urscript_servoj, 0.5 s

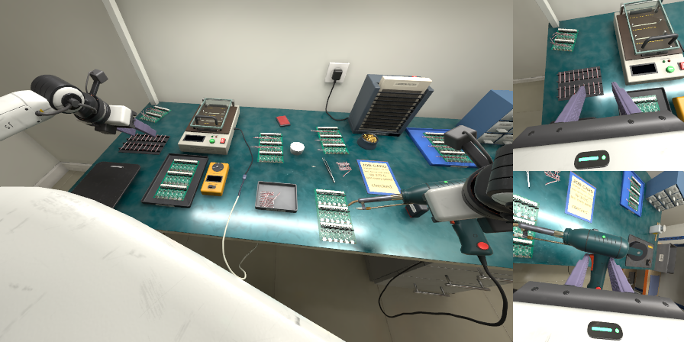R joints 122 38 -125 125 -111 82 -120, 484 -246 178, 49 -35 -80, 30 -80 53, 44. L joints 118 108 -119 104 -112 57 24, 419 624 116, 53 21 -82, 37 -93 0, 64. Torso joints 306. Base. Head 27 50. Camera 139 35 521, 57 29 -76, 45 -89 0
servoj([2.1245, 0.6630, -2.1740, 2.1768, -1.9312, 1.4394, -2.0958]) # right
rq_move(166) # right
servoj([2.0593, 1.8896, -2.0855, 1.8213, -1.9592, 0.9980, 0.4248]) # left
rq_move(127) # left
set_torso([0.306])
set_base([0.000, 0.000, 0.0000])
set_head([0.4711, 0.8707])

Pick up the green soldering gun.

servoj([2.0486, 0.5470, -2.2109, 2.2771, -2.0753, 1.4536, -2.0388]) # right
rq_move(178) # right
servoj([2.0087, 1.8668, -2.1944, 1.7957, -2.0172, 0.8435, 0.4959]) # left
rq_move(163) # left
set_base([0.000, 0.000, 0.0003])
set_head([0.4684, 0.8707])
